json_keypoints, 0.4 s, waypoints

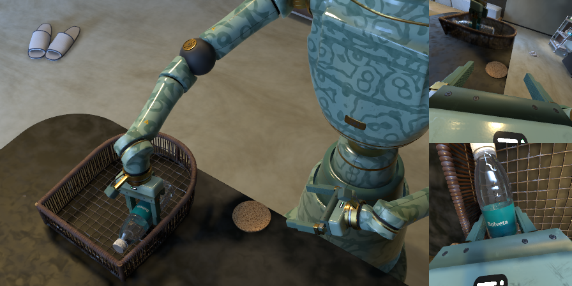R 623 -323 807, 11 15 -98, 13 -98 -14, 59. L 422 5 876, 12 -94 -32, -99 -13 0, 110. Camera 1366 423 2164, -56 -40 -73, -58 82 -1
{"right": {"points": [609.6, -341.4, 924.5, 618.2, -284.1, 812.2, 628.3, -361.9, 801.2]}, "left": {"points": [407.9, 118.1, 914.0, 357.8, -3.0, 875.8, 486.8, 13.5, 875.9]}}

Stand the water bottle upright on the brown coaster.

{"right": {"points": [592.9, -341.9, 999.9, 607.2, -282.3, 890.3, 618.1, -354.8, 877.5]}, "left": {"points": [407.5, 118.1, 914.1, 357.5, -3.0, 875.8, 486.4, 13.5, 876.0]}}
